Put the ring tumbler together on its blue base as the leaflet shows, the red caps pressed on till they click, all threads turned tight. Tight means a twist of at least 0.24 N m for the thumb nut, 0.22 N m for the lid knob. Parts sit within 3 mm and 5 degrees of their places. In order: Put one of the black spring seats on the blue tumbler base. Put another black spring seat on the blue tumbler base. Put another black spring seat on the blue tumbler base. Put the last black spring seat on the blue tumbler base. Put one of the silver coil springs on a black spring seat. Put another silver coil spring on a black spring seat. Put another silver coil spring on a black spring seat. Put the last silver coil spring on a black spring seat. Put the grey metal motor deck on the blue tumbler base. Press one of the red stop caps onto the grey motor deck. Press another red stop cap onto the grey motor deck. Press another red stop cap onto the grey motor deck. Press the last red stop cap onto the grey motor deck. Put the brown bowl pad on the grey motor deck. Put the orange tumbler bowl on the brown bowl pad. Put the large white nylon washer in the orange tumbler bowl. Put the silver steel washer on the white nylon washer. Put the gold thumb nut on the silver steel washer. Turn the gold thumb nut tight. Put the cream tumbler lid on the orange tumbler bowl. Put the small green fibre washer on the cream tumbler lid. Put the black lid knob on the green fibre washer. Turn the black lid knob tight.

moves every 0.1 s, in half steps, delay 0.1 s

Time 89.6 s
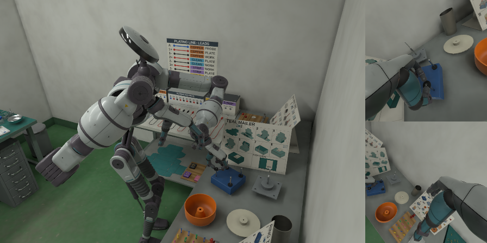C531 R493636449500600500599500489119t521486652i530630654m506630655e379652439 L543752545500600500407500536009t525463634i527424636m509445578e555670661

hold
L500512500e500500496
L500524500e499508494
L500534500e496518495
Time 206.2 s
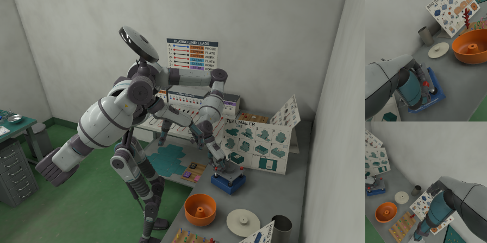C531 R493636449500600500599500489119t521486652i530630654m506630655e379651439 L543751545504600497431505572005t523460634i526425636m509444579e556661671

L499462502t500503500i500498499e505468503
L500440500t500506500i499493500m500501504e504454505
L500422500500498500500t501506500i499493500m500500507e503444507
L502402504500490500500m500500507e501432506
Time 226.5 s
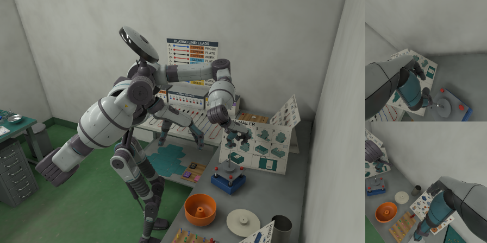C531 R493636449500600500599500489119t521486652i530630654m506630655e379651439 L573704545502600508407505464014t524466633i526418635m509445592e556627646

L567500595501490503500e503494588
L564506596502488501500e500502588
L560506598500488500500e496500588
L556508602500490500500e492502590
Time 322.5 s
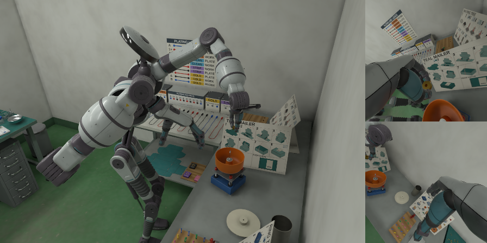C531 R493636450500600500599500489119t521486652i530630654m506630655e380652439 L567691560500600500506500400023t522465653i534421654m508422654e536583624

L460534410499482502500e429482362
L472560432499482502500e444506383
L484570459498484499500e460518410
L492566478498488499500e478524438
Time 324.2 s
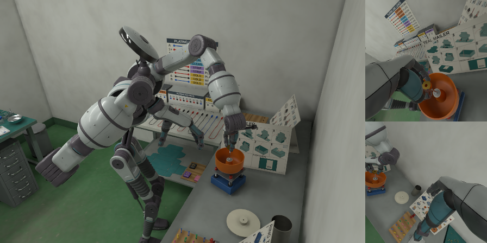C531 R493636449500600500599500489119t521486652i530630654m506630655e379651439 L560709543501600499504499400023t522465653i533421654m509422654e526586598

L500502500498536499500e526508533
L498502499498532499500e527512532
L502496497499528497500e524510532
L500502500498522499500e524516525
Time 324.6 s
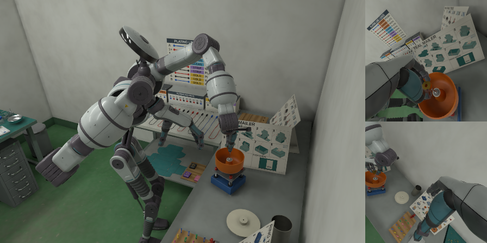C531 R493636449500600500599500489119t521486652i530630654m506630655e379651439 L560709543501600498481498402023t521465653i533421654m509421654e531588605

L498504499498516499500e521514523
hold
L500500500
hold
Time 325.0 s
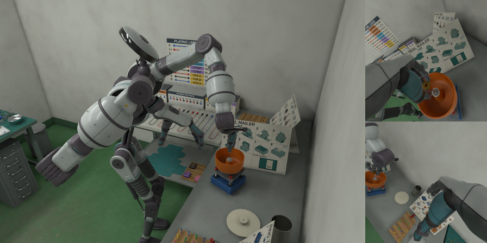C531 R493636450500600500599500489119t521486652i530630654m506630655e379651439 L560710543501600497471497404023t521465653i533421654m509421654e534590608

hold
hold
hold
L500502500e507508504
L499506502e514514511
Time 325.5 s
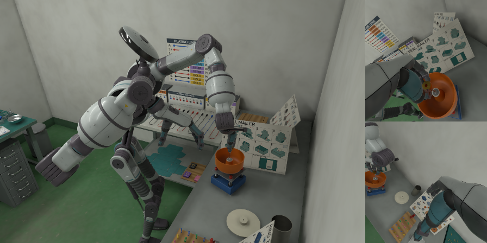C531 R493636449500600500599500489119t521486652i530630654m506630655e379652439 L560710543501600497471497404023t521465653i533421654m509421654e534590608

L499512502e519524515
L500512500e517522511
L501512498e519526512
L498518499e520530510
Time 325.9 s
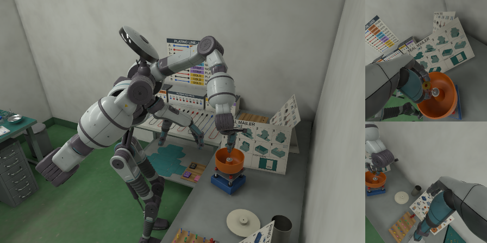C531 R493636449500600500599500489119t521486652i530630654m506630655e379652439 L560712543501600497471497404023t521465653i533421654m509421654e538595610

L500522500e525540513
L500536500e530552517
L500548500e534566517
L502550501e531568515
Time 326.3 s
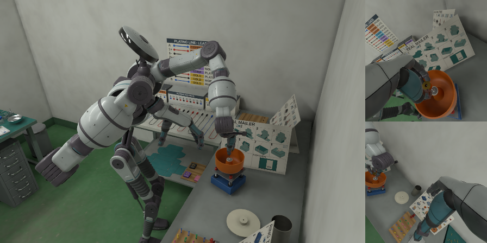C531 R493636449500600500599500489119t521486652i530630654m506630655e379652439 L560718543501600497471497404023t521465653i533421654m509421654e543605613

L500544500e526562512
L501530498498500499500e516542508
L497518501e508522505
L498504499e502506504
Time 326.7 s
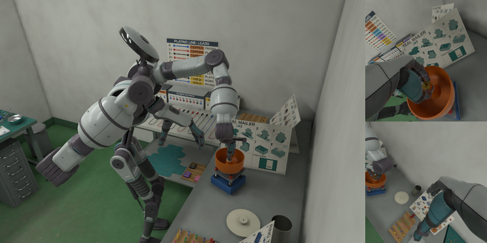C531 R493636450500600500599500489119t521486652i530630654m506630655e379652439 L560726543501600497472497404023t521465653i533421655m509421654e547615615

hold
hold
L499500497503516502500e510520511
L499502497505536503500e522544528
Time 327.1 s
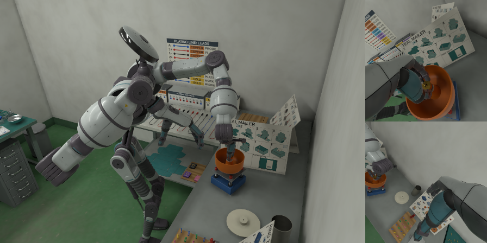C531 R493636450500600500599500489119t521486652i530630654m506630655e379651439 L560726543501600497471498404023t521465653i533421655m509421654e548616615

L498502499503570502500t503484496e535566563
L498502499500598500500e540576590
L498500499498612499500e534556603
L498500499498614499500
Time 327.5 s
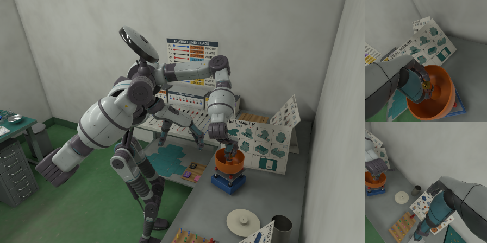C531 R493636449500600500599500489119t521486652i530630654m506630655e379652439 L560726543499600500426500432023t521465653i533421655m509421654e555629631

L498500499498616499500e511472597
L498500499497616501500e505462603
L498500499497616501500e502468611
L497500501497616501500e499476613
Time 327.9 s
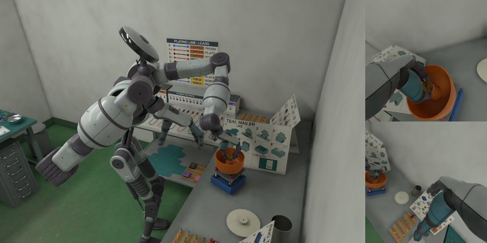C531 R493636449500600500599500489119t521486652i530630654m506630655e379652439 L560726543500600501400500506023t521465653i533421655m509421654e556623650

L497500501497614501500e494480606
L497500501496610502500e490474586
L497500501498594503500
L497500501498578503500e487454520
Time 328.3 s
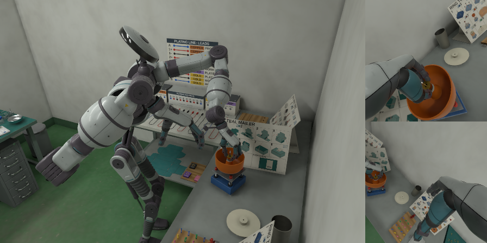C531 R493636450500600500599500489119t521486652i530630654m506630655e379652439 L561726543501600500434500575023t521465653i533421655m509421654e554616666

L496502500498570503500
L494502501498560503500
L496500502499542502500
L497500501501530503500e479440448
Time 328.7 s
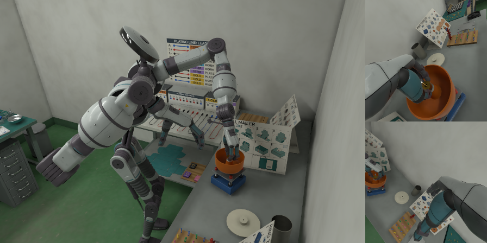C531 R493636450500600500599500489119t521486652i530630654m506630655e379652439 L561726543500600500471501596023t521464653i533421655m509421654e551606663

L498500499502526501500
L498500499500524500500e514540526
L497500501499524502500
L497500501501526503500
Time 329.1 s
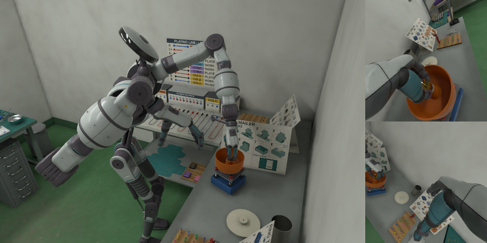C531 R493636449500600500599500489119t521486652i530630654m506630655e379652439 L561726543501600499493501600023t521465653i533422654m509422654e552608663

L497500501501526503500e520588546
L496500500500526500500
L496500500500520500500
L497500501
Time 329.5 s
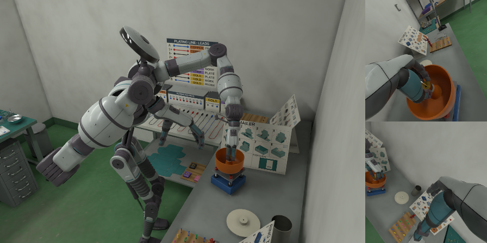C531 R493636449500600500599500489119t521486652i530630654m506630655e379652439 L561726543501600499511501599023t521465653i533422654m509422654e555622671

hold
hold
L497502501502496501500t503485497i499509497
L500504500502490501500t501493499i500504499m500503499
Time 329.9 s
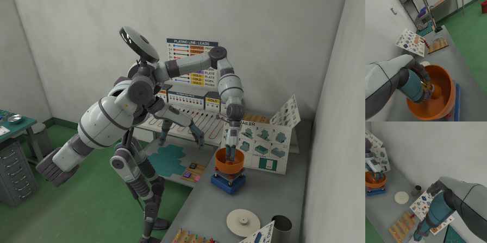C531 R493636449500600500599500489119t521486652i530630654m506630655e379652439 L561726543500600499513501599023t521465653i533422654m509422654e555623671

L500504500500478500500t500501500i500499500m500499500
L500504500500466500500e483418463
L499504502500462500500i499499500m500499500e480414454
L500504500500466500500t501500500i499499500m500499500e483434460
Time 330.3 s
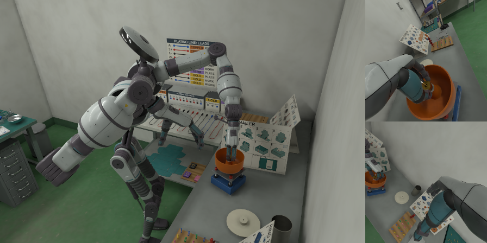C531 R493636450500600500599500489119t521486652i530630654m506630655e379651439 L561726543500600499496501600026t521467654i534420655m509420654e552610665

L499504502500468500500t501501500i500498500m500498500e492470483
L501500503500468500500t501505500i500494500m500494500e504514517
L499498502500468500500i500494500e515556540
L502498501500468500500t500502500i500496500
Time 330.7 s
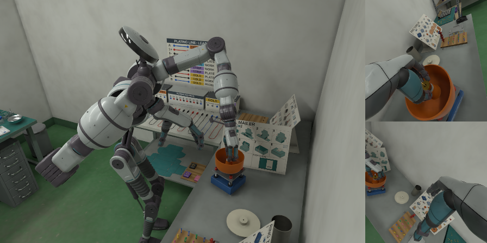C531 R493636449500600500599500489119t521486652i530630654m506630655e379652439 L560727543499600500474500596033t521470654i533416655m509416654e553611666

L502500501500458500500t500499500i500499500m500499500
L501498498501440498500
L498502496501424498500
L499500497499412497500e513548465
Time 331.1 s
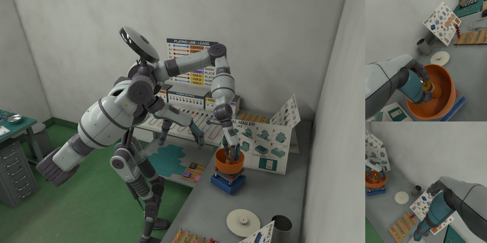C531 R493636450500600500599500489119t521486652i530630654m506630655e379652439 L560727544499600500442499581036t521470654i533414655m509414654e555624669

L498500499499404497500
L498500499501400498500e507524414
L497504498503398499500e505522399
L498502496503398499500e502520394
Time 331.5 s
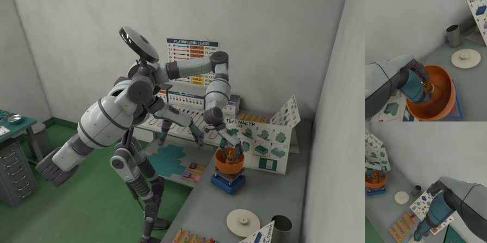C531 R493636450500600500599500489119t521486652i530630654m506630655e379651439 L561727544499600498404500527036t521470654i533414655m509414654e557630656

L497506498504398500500
L498502499504398500500e493522396
L497502501506400502500e489518403
L498500499504404500500
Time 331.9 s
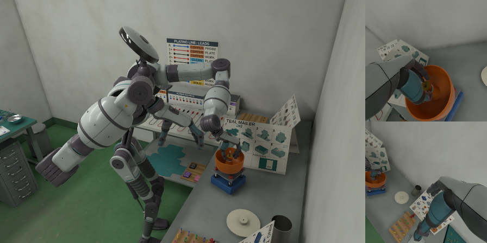C531 R493636449500600500599500489119t521486652i530630654m506630655e379652439 L560727543500600497410498457036t521470654i533414655m509414654e557636637

L497502498504410500500
L496504500504436500500e494554461
L497502501503470502500
hold
